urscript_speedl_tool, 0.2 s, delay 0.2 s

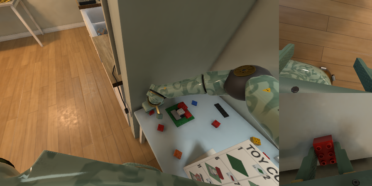R 69 604 307, -4 100 9, -89 0 -46, 31. L -331 850 -146, -33 93 -15, -40 0 92, 110. Base. Camera 1362, 0 81 59, 100 0 0

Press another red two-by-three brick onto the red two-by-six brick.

speedl(in_tool([-0.003, -0.009, -0.069, 0.00, 0.00, 0.00]), a=5) # right
rq_move(202) # right
speedl(in_tool([0.000, 0.000, 0.000, 0.00, 0.00, 0.00]), a=5) # left
rq_move(0) # left
set_base([0.000, 0.000, 0.00])
